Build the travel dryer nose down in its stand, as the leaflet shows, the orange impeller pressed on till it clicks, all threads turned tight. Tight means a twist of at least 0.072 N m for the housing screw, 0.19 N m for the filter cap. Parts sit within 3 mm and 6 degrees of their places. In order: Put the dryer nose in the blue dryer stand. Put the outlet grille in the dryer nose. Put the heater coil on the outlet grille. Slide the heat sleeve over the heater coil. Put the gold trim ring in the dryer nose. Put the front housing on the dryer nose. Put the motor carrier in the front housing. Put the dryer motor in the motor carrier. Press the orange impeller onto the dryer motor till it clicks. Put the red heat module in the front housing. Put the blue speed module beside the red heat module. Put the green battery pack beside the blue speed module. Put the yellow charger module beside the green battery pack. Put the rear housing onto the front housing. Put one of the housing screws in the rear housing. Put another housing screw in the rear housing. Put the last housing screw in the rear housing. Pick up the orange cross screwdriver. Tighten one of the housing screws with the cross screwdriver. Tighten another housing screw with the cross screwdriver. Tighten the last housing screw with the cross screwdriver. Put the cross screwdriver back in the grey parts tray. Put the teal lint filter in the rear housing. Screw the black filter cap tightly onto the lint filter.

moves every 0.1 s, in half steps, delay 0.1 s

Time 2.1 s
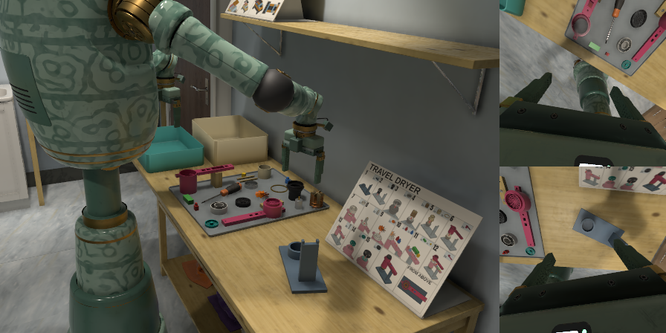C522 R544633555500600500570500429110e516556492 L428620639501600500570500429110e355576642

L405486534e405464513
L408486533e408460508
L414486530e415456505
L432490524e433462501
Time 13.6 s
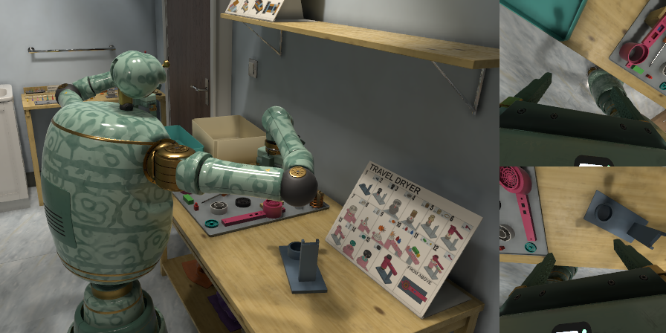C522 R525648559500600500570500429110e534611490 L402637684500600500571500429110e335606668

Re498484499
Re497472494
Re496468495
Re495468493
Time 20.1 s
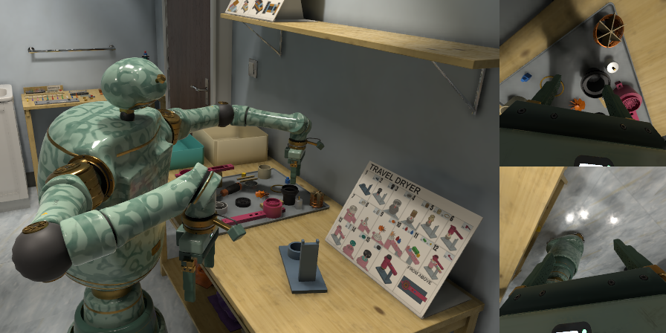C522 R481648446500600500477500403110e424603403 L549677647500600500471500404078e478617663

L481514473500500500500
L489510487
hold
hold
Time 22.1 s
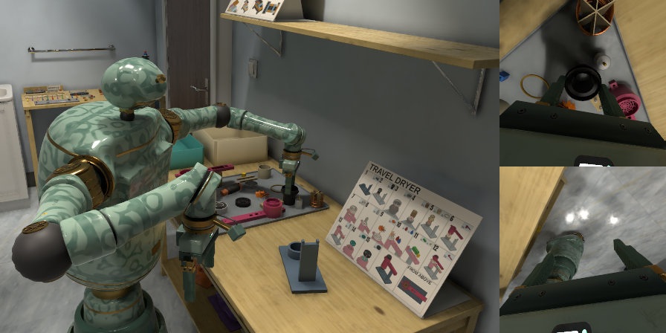C522 R481648447500600500477500403110e424603403 L546685642500600500471500404062e477619663

hold
L499478502
L498456499
L499444490
L500446475
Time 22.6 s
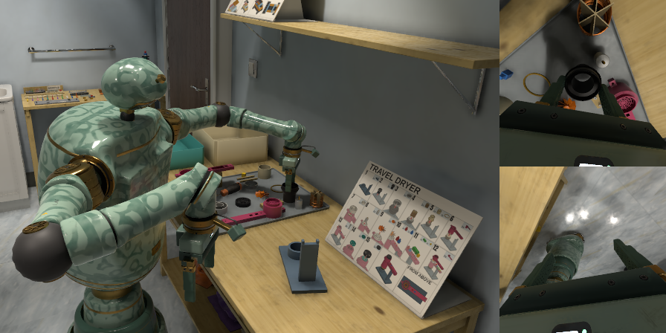C522 R481648447500600500477500403110e424603403 L546680642500600500472500404062e476617664

L502448448497500501500
L500450422496500503500e528486483
L501456404496498503500
L502464395495498502500
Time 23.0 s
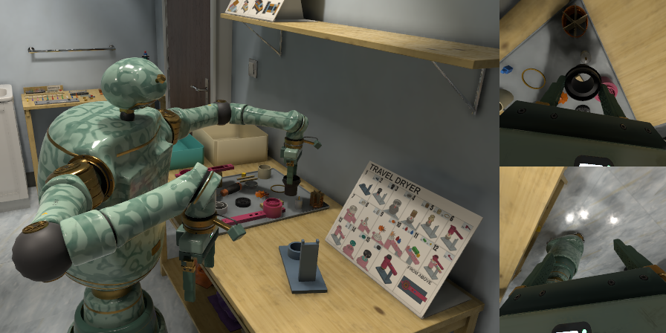C522 R481648447500600500477500403110e424603403 L546669630500600498472498404062e481615661

L502472391
L502476391495500502500
L503482389495500502500
L502486391495498502500
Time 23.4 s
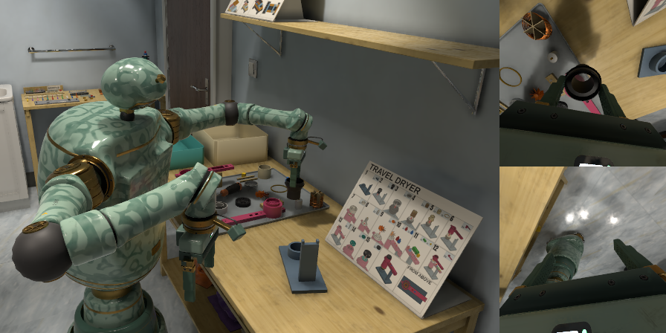C522 R481648447500600500477500403110e424603403 L547663607499600495473495404062e491614653

L502490391495498502500
L500494390495498502500
L500498390493498501500
L503502389
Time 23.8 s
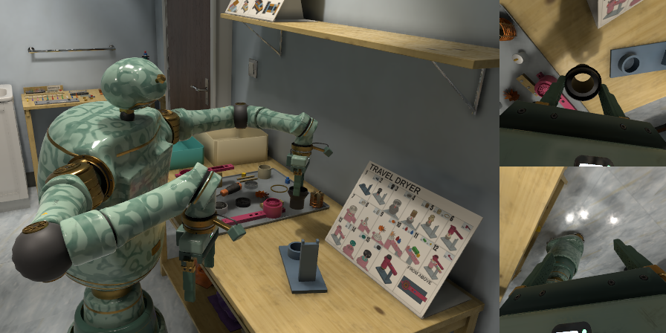C522 R481648447500600500477500403110e424603403 L547662587498600493474492404062e498614644

L502508391495500502500
L502514391495500502500
L502526398495498502500
L502536407496498500500
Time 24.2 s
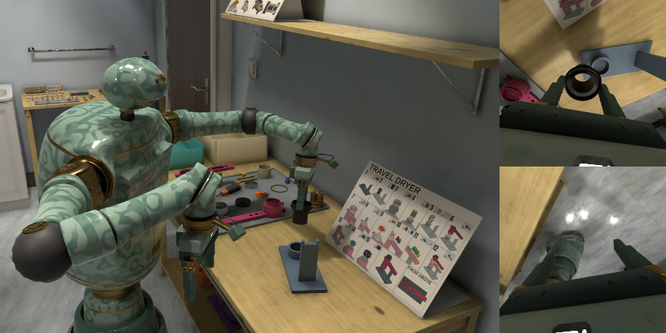C522 R481648446500600500477500403110e424603403 L547664564497599489475489404062e507614630

L501542436
L499540465497500498500
L500524488
hold
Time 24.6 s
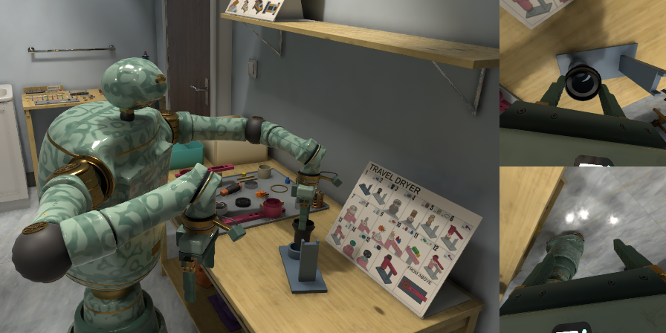C522 R481648446500600500477500403110e424603403 L548673549497599486476486404062e511620619

hold
hold
L499500502
L496504503
L494506503
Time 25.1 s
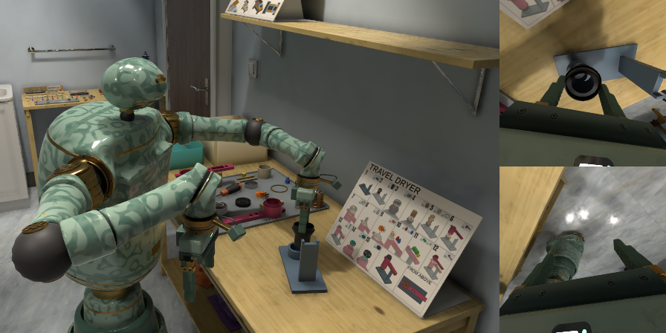C522 R481648446500600500477500403110e424603403 L548673549497599486475486404062e511620619

L493508505
L493508505
L491508504
L491508504
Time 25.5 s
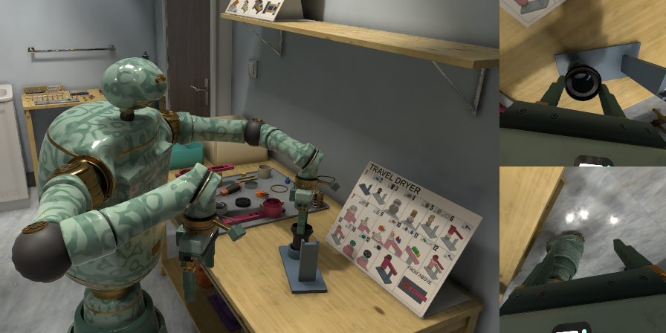C522 R481648446500600500477500403110e424603403 L546675550497599486476486404062e510621620

L493506505
L498504508
L501500510502500501500
L500500504507500499500
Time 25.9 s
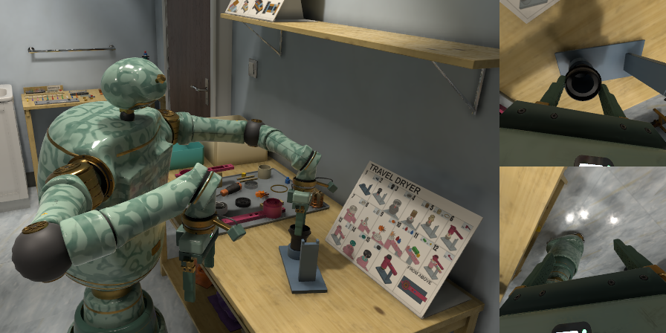C522 R481648446500600500477500403110e424603403 L545676551497599486475486404062e510622622

L499502497514500496500
L498502495516500495500
L498502495514500496500
L498502495511500497500
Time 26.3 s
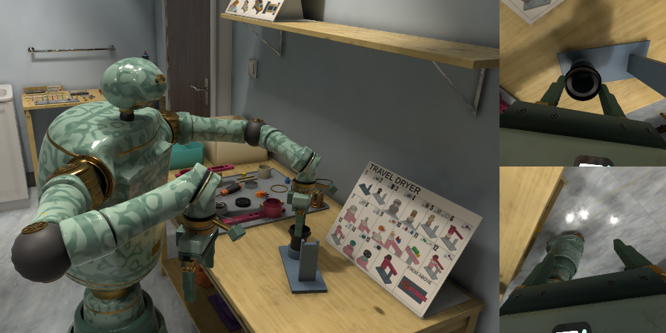C522 R481648446500600500477500403110e424603403 L545677550499600495475495403062e511620617

L498504495510500499500
L497504496505500498500
L498504499
L497508501
